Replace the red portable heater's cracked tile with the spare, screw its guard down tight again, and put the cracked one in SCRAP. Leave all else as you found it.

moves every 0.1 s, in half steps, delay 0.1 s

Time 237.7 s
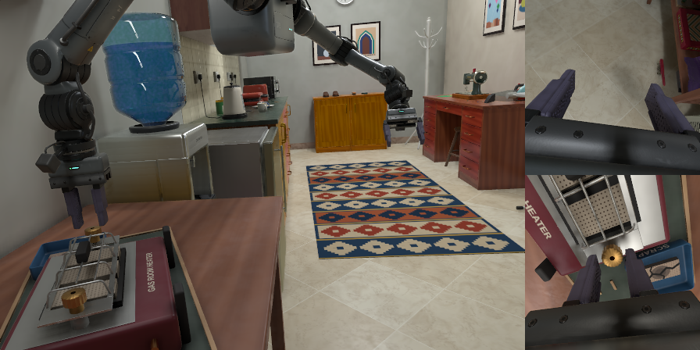C514 R413561415500600500401500485035e465438414 L615560552490567427401503516094e586479661

R500500500500500500473
hold
hold
hold
hold
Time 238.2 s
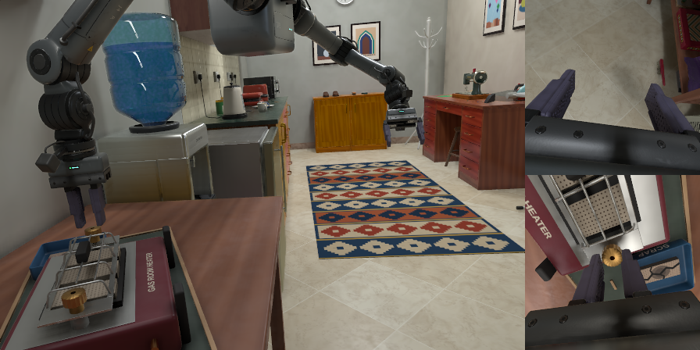C514 R413561415500600500401500485012e465438414 L615560552490567427401503516094e586479661

hold
R500502500
R500506500
R500512500
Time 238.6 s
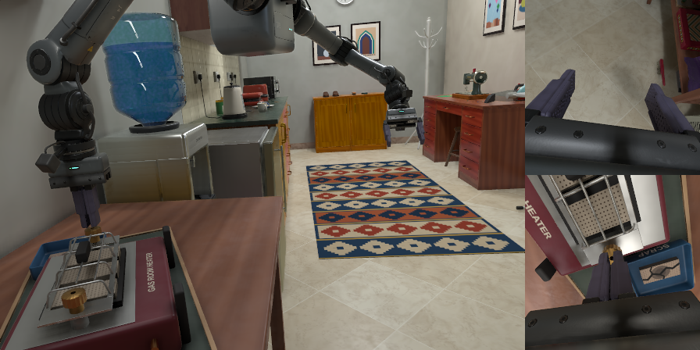C514 R413561415500600500401500485006e464438414 L615560552490567427401503516094e586479661

R502514500
R502514500500508500500
R502512502500546500500
R502514502500588500500
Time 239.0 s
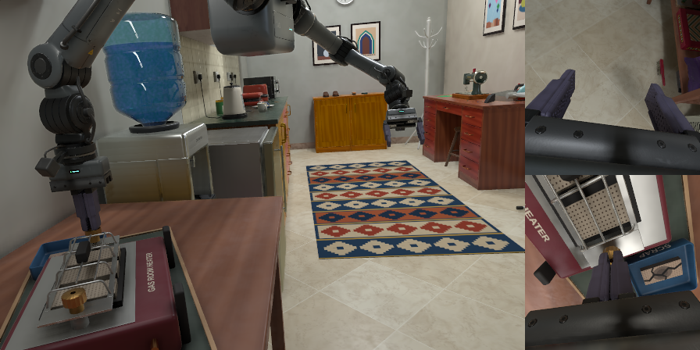C514 R413563415500600500400500492006e464438414 L614560552490567427401503516094e586479661

R502514502500606500500
R502514500500610500500
R502514500500610500500
R502512500500610500500
